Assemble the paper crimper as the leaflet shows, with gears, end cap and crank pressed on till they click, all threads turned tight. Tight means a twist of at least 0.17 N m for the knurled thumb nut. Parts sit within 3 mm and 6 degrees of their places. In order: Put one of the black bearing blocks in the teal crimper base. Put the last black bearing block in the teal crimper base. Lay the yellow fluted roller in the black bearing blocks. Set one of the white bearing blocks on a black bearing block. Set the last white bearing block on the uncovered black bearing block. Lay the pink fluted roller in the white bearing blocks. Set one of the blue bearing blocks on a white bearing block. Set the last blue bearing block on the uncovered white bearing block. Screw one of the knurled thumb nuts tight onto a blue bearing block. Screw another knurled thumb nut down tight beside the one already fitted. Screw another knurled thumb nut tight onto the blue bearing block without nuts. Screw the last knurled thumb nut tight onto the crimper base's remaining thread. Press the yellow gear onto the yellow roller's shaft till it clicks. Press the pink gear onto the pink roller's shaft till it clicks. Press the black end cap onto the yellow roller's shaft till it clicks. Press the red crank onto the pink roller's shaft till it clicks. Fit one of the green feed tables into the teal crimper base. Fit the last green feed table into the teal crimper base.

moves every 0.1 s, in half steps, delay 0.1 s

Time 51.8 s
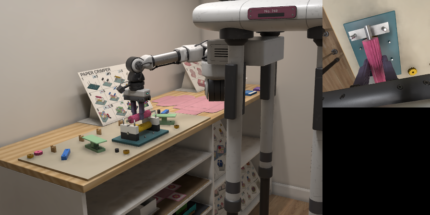C514 R471609641499600501418499557028e554544677

R500510500
R500508500
R500508500
R501508498
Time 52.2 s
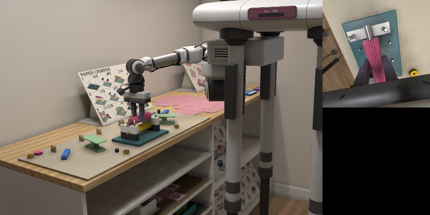C514 R471611641499600501418499557028e554545677

R501508498
R500508500
R500508500
hold
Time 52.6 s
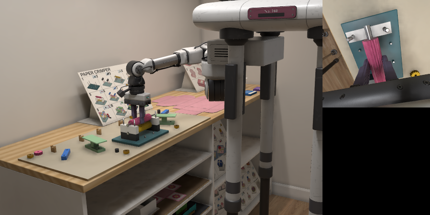C514 R471613641499600501418499557028e553546677

R500502500
hold
hold
R499502502500500500516
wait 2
R500502500
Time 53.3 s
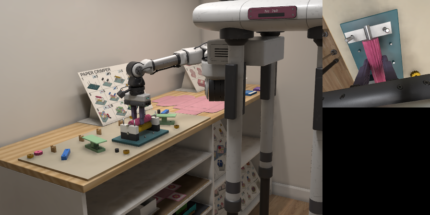C514 R471613641499600501418499557030e553546677

hold
hold
R500482500
R500454500
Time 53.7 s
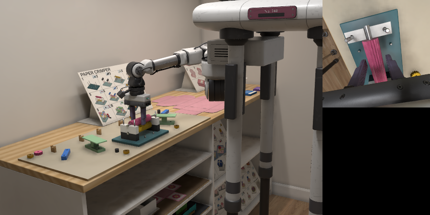C514 R471612641499600501418499557044e554545677

R485436490500506500500
R459436471500516500500
R434460455501524498540
R417494444501530498540
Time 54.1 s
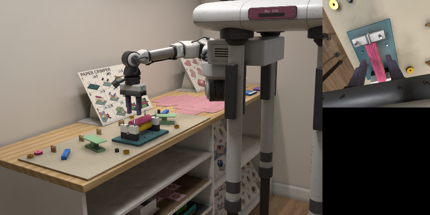C514 R461600634500600501426499567045e544538675

R412518437498534499540
R410524436499534502540
R410524436500534503537
R410524436502534501500
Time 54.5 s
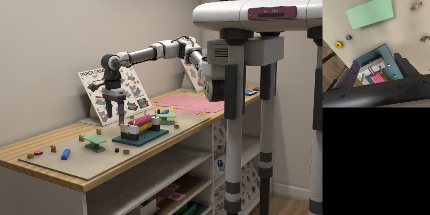C514 R444604623499600501443499582095e521537669

R409526438500534500500
R409526438499534502500
R410524436499534502500
R410524436500534503500
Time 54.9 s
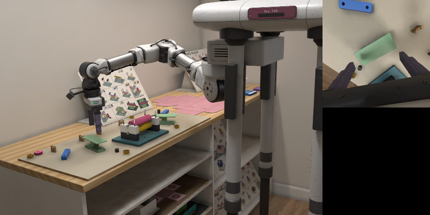C514 R422610607500600500468500595104e499540658

R409526438502534501500
R409526438500534500500
R424530448499528502500
R449538464500520503500
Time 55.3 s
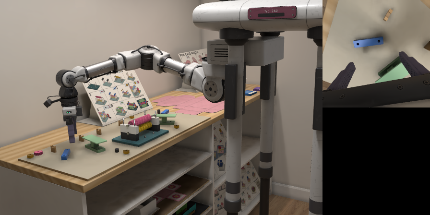C514 R406615596500600500488500599104e482545642

R473532483500512503500
R489516495
R497504500
hold
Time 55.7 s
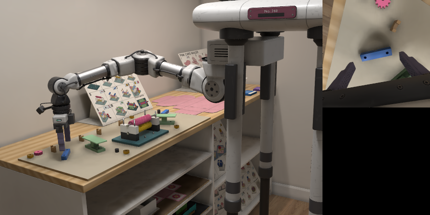C514 R403619594499600500494500600104e479548639

hold
R498520499
R497540500
R497546500
R500538500500500500460
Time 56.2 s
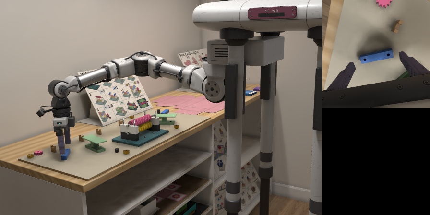C514 R402624594499600500494500600104e479551639

R501522498500500500460
R500510500500500500460
R500502500500500500460
R502500501500500500460
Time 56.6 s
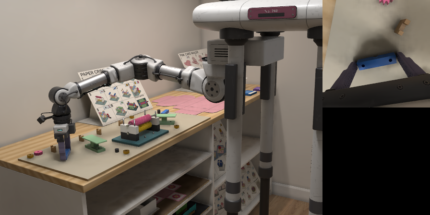C514 R402628594499600500494500600083e478553639

R500500500500500500490
R500500500500500500490
R500500500500500500490
hold
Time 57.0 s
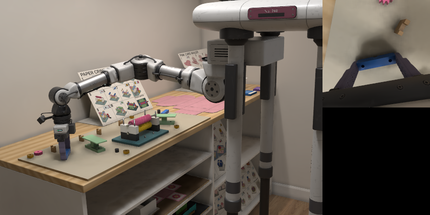C514 R402628594499600500494500600083e478553639

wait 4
R503472502500498500500
R510444507500494500500
R532430520500486500500
R556432532500476500500
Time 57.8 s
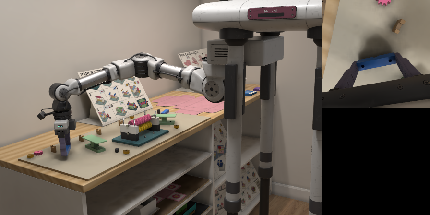C514 R404621595499600500490500600083e482547642

R575446543500468500500
R586460549500464500500
R591468552498462499500
R591470555500460497500
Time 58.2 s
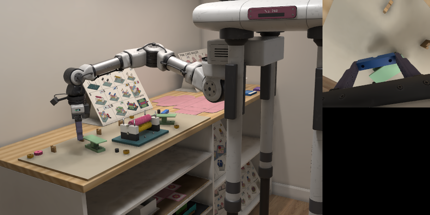C514 R420610604498600501467499594083e497540656

R591470555500460497500
R591470552501460498500e591492552
R591470552501460498500
R591470552500462497500
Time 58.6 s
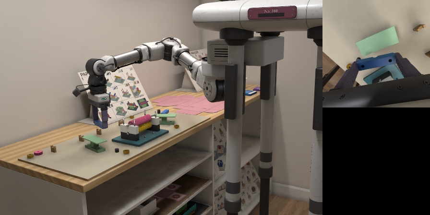C514 R440604615498600501441498581083e517537667

R591468552498462499500
R586474549498462499500
R565494539501472498500
R541514525501482498500
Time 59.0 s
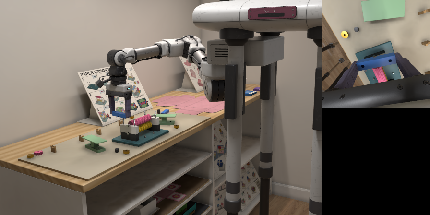C514 R460598627499600500420499561083e537537674

R519514511
R507506505
hold
R500500500
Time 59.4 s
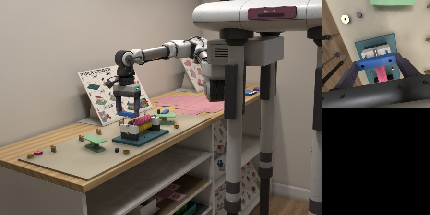C514 R462600628499600501418499557083e540539674

hold
R500502500500498500500
R500506500
R498510499
R498510499
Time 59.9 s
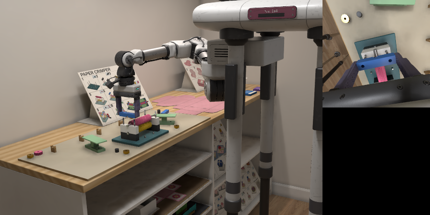C514 R462601628499600501418499557083e539539675

R500510500
R500510500
R500510500
R500510500
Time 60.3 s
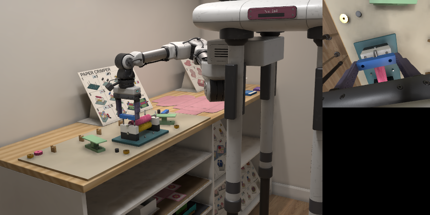C514 R462603628499600501418499557083e539540675

hold
hold
hold
R501512498
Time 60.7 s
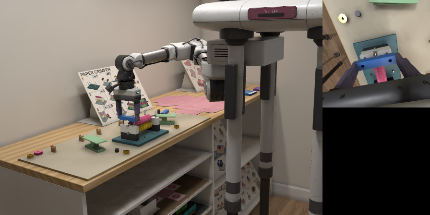C514 R462605628499600501418499557083e539541675

R501524498
R500524500
R500518500500500500517
R500512500
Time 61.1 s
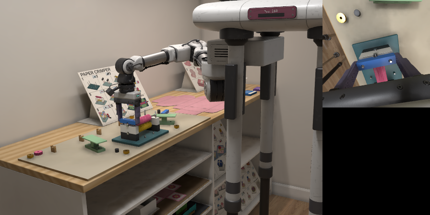C514 R462609628499600501418499557083e538542675

R500506500
hold
hold
R500500500
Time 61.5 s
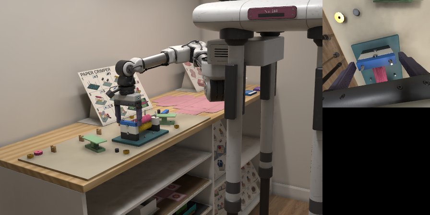C514 R462610628499600501418499557100e538543676

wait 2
R499470502
R503442510500504500500
R512438538500514500500
R522454569500522500504
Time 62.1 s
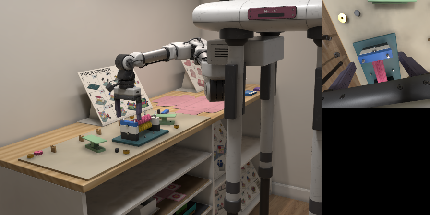C514 R463601632499600501420499560100e542539675

R529482590500530500500
R532506599500532500500
R535518603500534500500
R535518603500534500500
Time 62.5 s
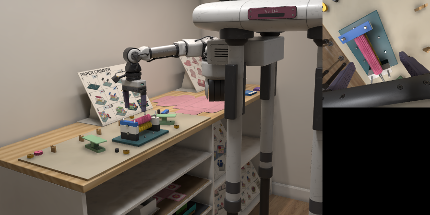C514 R470600652499600501436499577104e557540676

R535518603500534500500
R532518604500534500500
R533520602500534500500
R533518602503534500500
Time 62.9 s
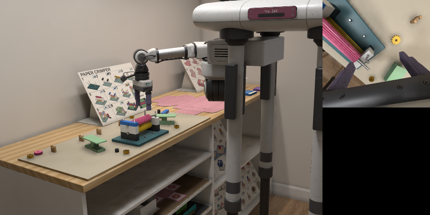C514 R478604674499600500458500591104e568543675

R535518603503534500500
R535518603500532500500
R535518603500532500500
R532518604500534500500
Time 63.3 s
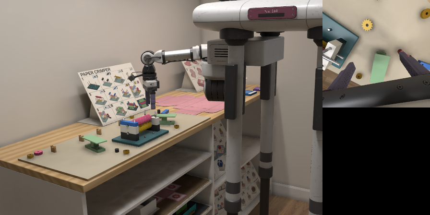C514 R486608699499600500485500599104e573546675

R532518604502534501500
R535518603503534500500
R535518603501534498500
R533518602500534500500
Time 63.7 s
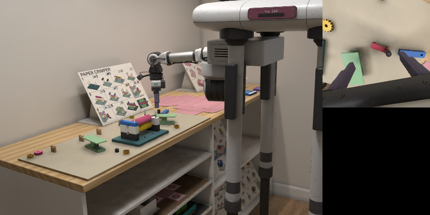C514 R493611719500600501507500600104e572549676

R533518602502534501500
R531520598503532500500
R522528572501522498500
R510532544500514500500
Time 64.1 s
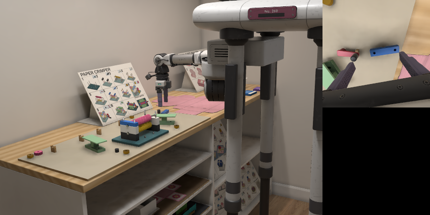C514 R500616739500600500529500596104e566554678

R503522520
R501508506
R500500500
hold
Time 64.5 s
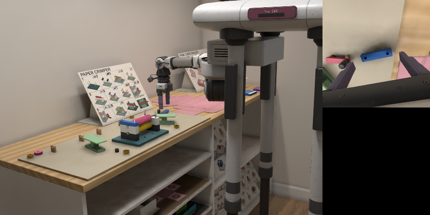C514 R500619741499600500532500595104e565556678

R500504500
R500520500
R500538500
R498544499
